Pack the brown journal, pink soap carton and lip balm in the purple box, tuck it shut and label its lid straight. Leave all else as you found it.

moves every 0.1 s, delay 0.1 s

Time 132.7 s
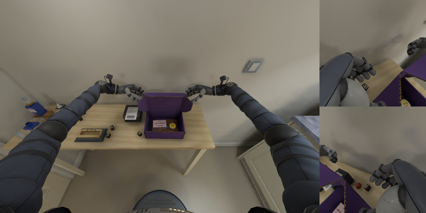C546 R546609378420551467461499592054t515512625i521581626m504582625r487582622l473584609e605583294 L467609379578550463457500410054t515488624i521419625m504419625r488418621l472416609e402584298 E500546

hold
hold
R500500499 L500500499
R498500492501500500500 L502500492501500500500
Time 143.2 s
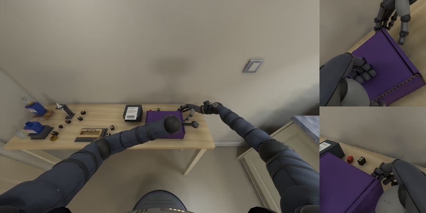C546 R539638369430565472460497592061t515509624i521585626m504585625r487585622l473583610e604594286 L515633337500600501499501400035t515478624i521428625m504428625r488427622l472426609e438607295 E500546

R500484497507491493500t500511500i500488500m500488500r500488500l500490499 L474488502508499500500t500496499i500502499m500501499r500505500l500504500
R495490493509488491500t500510500i500488500m500488500r500488500l500495500 L468492504509500500500t500499500i500503500m500503500
R494491493510488491500t500509500i500493500m500495500r500495500l500495500 L465493505509500500500t500497500i500504500e464497494
R494492493510488491500t500502500i500495500m500495500r500496500l500497500 L465494504509500500500t500499500i500500501m500499500e463495493
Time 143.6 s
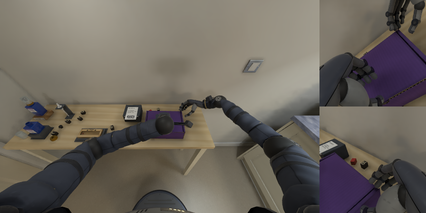C546 R539633368441575470448492585038t515520624i521573626m504572626r487573622l473575609e606590288 L504629339500599512499512401030t515476624i521430625m504431625r488432622l472429609e425607293 E500546

R495492492510488491500t500502500i500497500r500501500 L467494504509500500500t500493499i500503500m500501500
R495492491510488492500m500498500r500499500 L467494504509499500500t500498500i500501500
R494493491510488492500t500507499i500496499m500498499r500499500 L466494504509499500500t500495499i500504499m500503500
R493492492510488491500t500501500i500499500m500499500r500498500e504489503 L466494505509500500500t500502501i501500500m500501500
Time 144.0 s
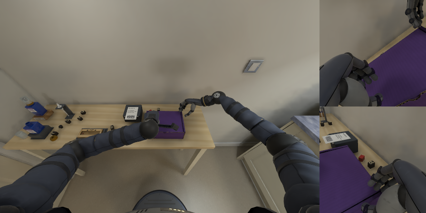C546 R537630364458587474431488571031t515524624i521569625m504569625r487572622l473572609e607587289 L488626341500596527500527404024t515472624i521433625m504432625r488432622l472430609e410605288 E500546

R494492492510488491500t500501500m499500500 L466495505509500500500i500499500
R495492492510489491500i500502500m500501500 L466495504509499500500e466489483
R494493491510488491500i500501500 L466494504509499500500t500501500
R494492491510488492500 L467494505510500500500
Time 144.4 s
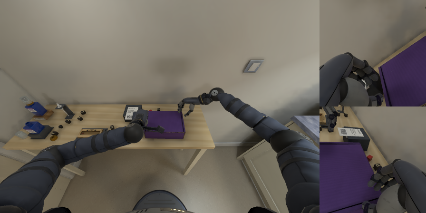C546 R536628361472594481420488558029t515525624i521569625m504569625r487570622l473572609e609583290 L475623343500593538501538407026t515474625i521432625m504433625r488432622l472430609e396600281 E500546

R494493491509488492500 L466495505510500500500
R494493491510488491500 L466495505509499500500
R494492491510488491500 L466494504509499500500
R495493491510489491500 L466495504509500500500e473481478
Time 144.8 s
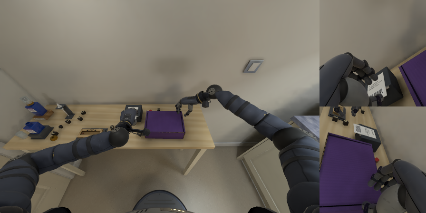C546 R533625358487599492409492541030t515525624i521569625m504570625r487570622l473572609e610580291 L461621346499586550501550414026t515474624i521432625m504433625r488432622l472430609e383595270 E500546

R496493492509489492500 L469495504509500500500
R497496495505493495500 L480496503
hold
hold
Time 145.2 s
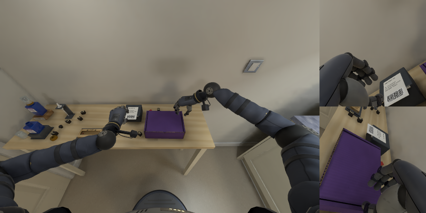C546 R532622356497600501404497529030t515525624i521569625m504570625r487570622l473572609e610578292 L450619348499581559501559419026t515474624i521432625m504433625r488432622l472430609e377590265 E500546

hold
L500513503507500500500
L500526505514500500500
L501533504516500500500
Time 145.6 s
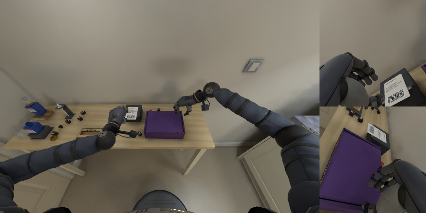C546 R532622356497600501404497529030t515525624i521569625m504570625r487570622l473572609e609578292 L450622349499577564501564423026t515474624i521432625m504433625r488432622l472430609e378594262 E500546

L502533505516500500500e513523492
L502532506516500500500e515522495
L502529508516500500500e517521498
L501522512513500500500
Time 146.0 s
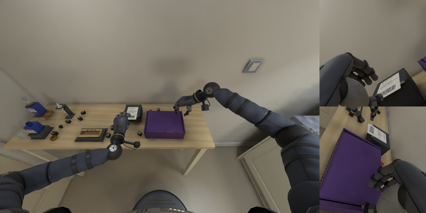C546 R532623356497600501404497529030t515525624i521569625m504570625r487570622l473572609e610578292 L450636352499558582501582442026t515474624i521432625m504433625r488432622l472430609e385604260 E500546

L500514516509500500500
L500507517505500500500
L500502514
L500500507
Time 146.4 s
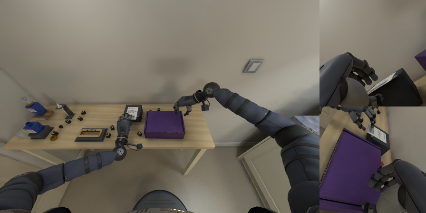C546 R532623356497600501404497529030t515525624i521569625m504570625r487570622l473572609e610579292 L451640358499550587501587450026t515474624i521432625m504433625r488432622l472430609e390607263 E500546

hold
hold
hold
hold
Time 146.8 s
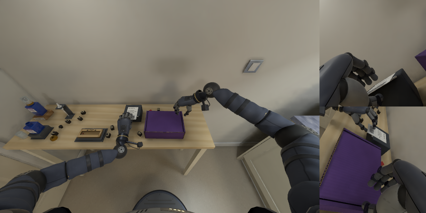C546 R532623356497600501404497529030t515525624i521569625m504570625r487570622l473572609e610579292 L451640360499550586501586450026t515474624i521432625m504433625r488432622l472430609e390607263 E500546

L499500500
hold
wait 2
Lt500495500i500504500m500505500r500505500l500505500
hold
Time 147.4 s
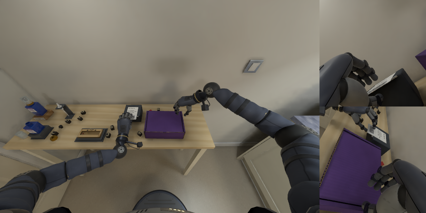C546 R532623356497600501404497529030t515525624i521569625m504570625r487570622l473572609e610579292 L450640360499550586501586450025t515473624i521433625m504433625r488433622l472431609e390607263 E500546

Lt500495500i500505500m500505500r500505500l500506500
Lt500496500i500505500m500505500r500505500l501506500
Lt500496500i500505500m500505500r500505500l501506500
Lt500496500i500505500m500505500r500505500l500506500
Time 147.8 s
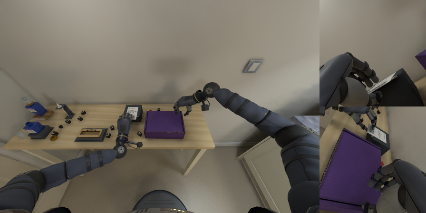C546 R532623356497600501404497529030t515525624i521569625m504570625r487570622l473572609e610579292 L450640360499550586501586450012t515467624i521439625m504440625r488440622l473439609e390607263 E500546

Lt500496500i500505500m500505500r500505500l500505500
Lt500495500i500505500m500505500r500505500l500505500
Lt500495500i500505500m500505500r500505500l500505500
Lt500495500i500505500m500505500r500505500
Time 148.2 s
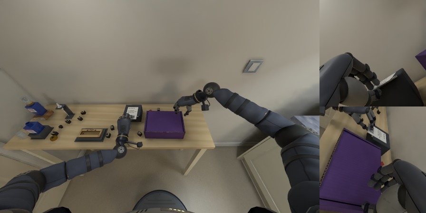C546 R532623356497600501404497529030t515525624i521569625m504570625r487570622l473572609e610579292 L450640360499550586501586450002t515462625i521445626m504446626r488447622l472446609e390607263 E500546

L500497500t500494500i500505500m500500499
L500491500t500494498i500503499m500502499r500505500l500503500
R500500500 L500484499t501486494i499506496m500504497r500502499
L500479497t502480491i499510495m501506498r500504498
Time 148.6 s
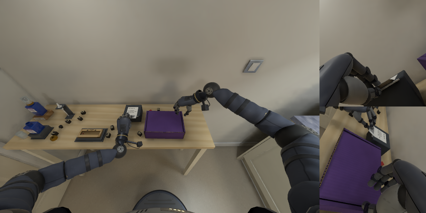C546 R532623355497600501404497529030t515525624i521569625m504570625r487570622l473572609e610578291 L450636359499550586501586450000t515459624i521447625m504447625r488450622l472449610e388606262 E500546

L500472495t503480491i499511495m501506497r500503498
L500465493l500501500e487486500
L500458491499500500500t502483493e485482500
L500453488497500500500m500506497e484480499
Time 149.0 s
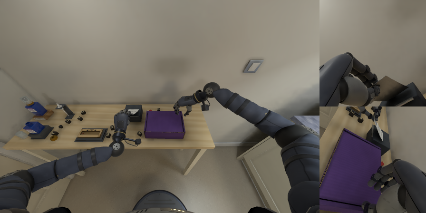C546 R532623356497600501404497529030t515525624i521569625m504570625r487570622l473572609e610579292 L450622356499551586501586449000t515458623i521447625m505447625r488453620l472450610e383601262 E500546

L500461489e487484499
L500480494
hold
hold
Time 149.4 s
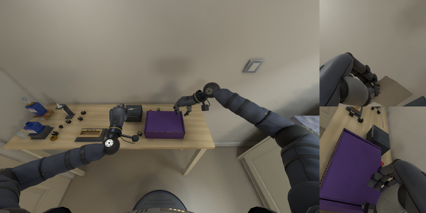C546 R532623356497600501404497529030t515525624i521569625m504570625r487570622l473572609e610579292 L450612353499553585501585447000t515458623i521447625m504447625r488453620l472450610e380597262 E500546

hold
hold
L522500499500500501500
L544500498500500503500
